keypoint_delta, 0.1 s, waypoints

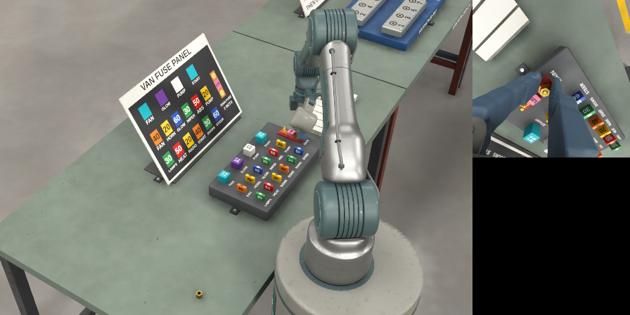R 211 1277 1523, 0 99 -10, 6 -10 -99, 19. Base. Camera 1346, 0 67 74, 100 0 0

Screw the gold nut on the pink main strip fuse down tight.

R499501500501500496501501505 B500500500
